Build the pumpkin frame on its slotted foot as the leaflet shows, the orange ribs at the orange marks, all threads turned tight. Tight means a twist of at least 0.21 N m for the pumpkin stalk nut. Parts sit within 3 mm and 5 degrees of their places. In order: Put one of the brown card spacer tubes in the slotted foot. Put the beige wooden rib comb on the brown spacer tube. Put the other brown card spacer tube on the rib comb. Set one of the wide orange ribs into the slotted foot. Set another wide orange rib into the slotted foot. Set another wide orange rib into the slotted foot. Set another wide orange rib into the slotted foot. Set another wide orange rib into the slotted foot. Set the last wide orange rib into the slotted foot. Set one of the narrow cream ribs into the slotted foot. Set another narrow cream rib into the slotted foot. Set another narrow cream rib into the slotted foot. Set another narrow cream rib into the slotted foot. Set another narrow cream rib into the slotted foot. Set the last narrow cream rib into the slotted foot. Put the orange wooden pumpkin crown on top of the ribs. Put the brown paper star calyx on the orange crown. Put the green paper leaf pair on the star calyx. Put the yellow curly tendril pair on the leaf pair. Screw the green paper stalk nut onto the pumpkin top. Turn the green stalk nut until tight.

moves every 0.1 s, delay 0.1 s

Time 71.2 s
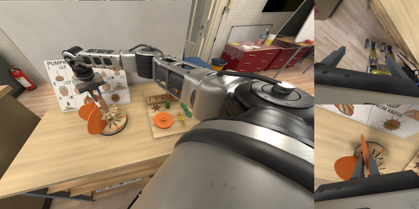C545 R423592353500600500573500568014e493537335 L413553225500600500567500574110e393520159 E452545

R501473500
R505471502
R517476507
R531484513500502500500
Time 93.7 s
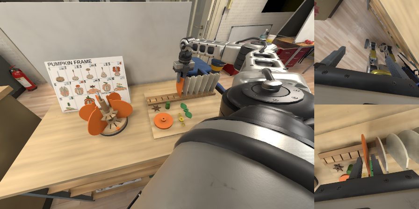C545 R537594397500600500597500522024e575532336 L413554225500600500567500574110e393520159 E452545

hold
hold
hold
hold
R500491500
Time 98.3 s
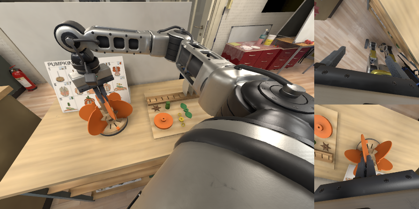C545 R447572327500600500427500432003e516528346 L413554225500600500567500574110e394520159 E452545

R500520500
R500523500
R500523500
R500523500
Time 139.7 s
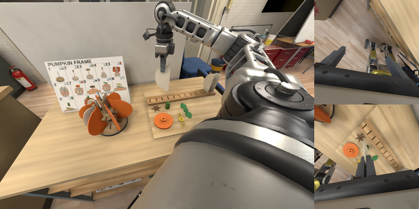C545 R503562372500600500518500598003e565529342 L413554225500600500567500574110e394519158 E452545

R447486472500451501500e458493512
R448485471499450501500e460482508
R449485470499450500500e461473504
R450485468500451500500e458473501
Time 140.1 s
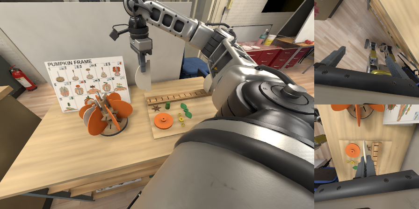C545 R480556360500600500446500584003e547525347 L413554225500600500567500574110e394519158 E452545

R452485465500451500500e458477498
R453485462500452501500e458476494
R455486459500457501500e457479491
R457489456500463500500
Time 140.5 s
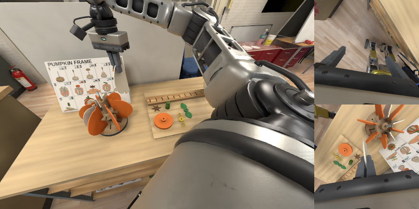C545 R459549344500600500403500525003e528514346 L413554225500600500567500574110e394519158 E452545

R462498458500472500500
R468510464500481500500
R478524476499490501500
R487535486499495501500
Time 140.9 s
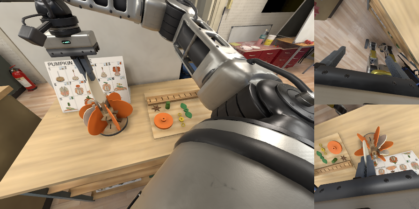C545 R442548327501600500402501482003e510511342 L413554225500600500567500574110e394519158 E452545

R494539494
R498535498
R500526500
R501517501
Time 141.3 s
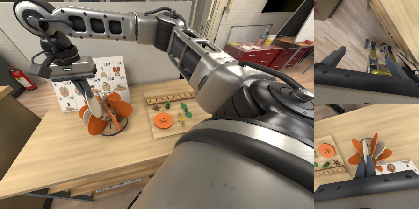C545 R438564323500600499403500477003e507518342 L413554225500600500567500574110e394519158 E452545

R501508501
hold
hold
R501503500
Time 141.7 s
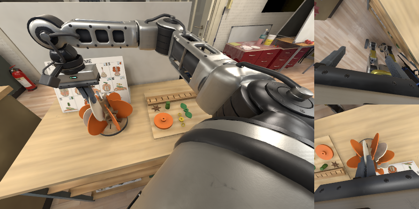C545 R438568323500600499403500477003e508520343 L413554225500600500567500574110e394519158 E452545

R501507500
R501510500
R500511500
R500514500
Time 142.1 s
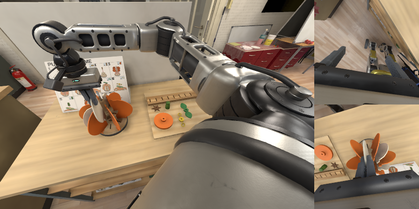C545 R439571323500600499403500477003e508521343 L413554225500600500567500574110e394519158 E452545

R500517500
R500520500
R500522500
R500523500e499506500
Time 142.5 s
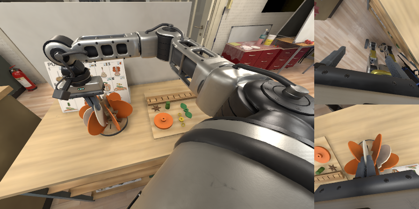C545 R439579323500600499403500477003e508525343 L413554225500600500567500574110e394519158 E452545

R500523500e499506500
R500522500e499508500
R500521500e498511500
R501517500
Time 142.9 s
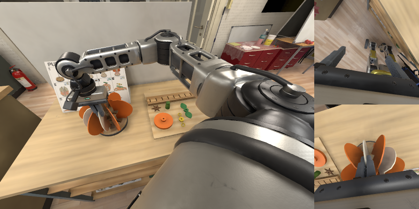C545 R439589323500600500403500477003e508528343 L413554225500600500567500574110e394519158 E452545

R500512499
R500507499
hold
hold
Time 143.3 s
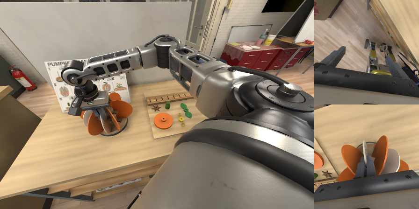C545 R439594323500600500403500477003e508531343 L413554225500600500567500574110e394519158 E452545

R501501499500500499511
hold
R500500500
hold
hold
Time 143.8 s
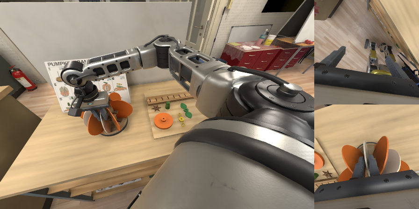C545 R439594323501600500403501477014e507531343 L413554225500600500567500574110e394519158 E452545

hold
R500490500
R500479500
R501473499
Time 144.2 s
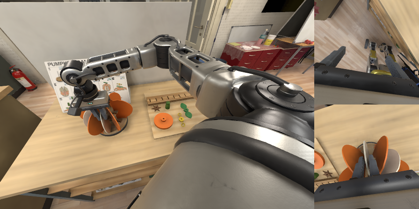C545 R439592323501600500403501477014e507530343 L413554225500600500567500574110e394519158 E452545

R504473498
R513476494
R520480490
R520488490
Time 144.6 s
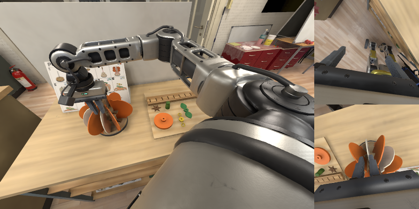C545 R442581322500600500403500477014e510525344 L413554225500600500567500574110e394519158 E452545

R514495493
R507499496
hold
hold
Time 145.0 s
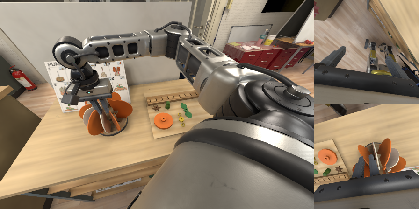C545 R448578318500600500403500478014e514524345 L413554225500600500567500574110e394519158 E452545

hold
B500500503
B500500512
B500500524
B500500537
